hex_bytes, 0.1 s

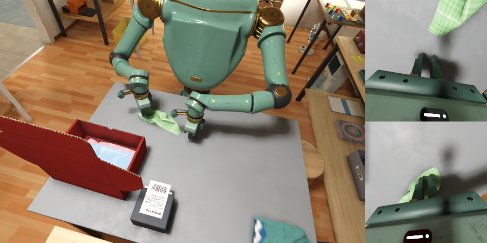R -145 753 635, -1 100 0, -41 0 91, 10. L 87 755 520, -1 100 -1, 32 1 95, 18. Base. Camera 784, 5 79 62, 100 -6 0

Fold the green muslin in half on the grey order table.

81A8127D8806807736DD18378077EC8097FF732CF1800800800
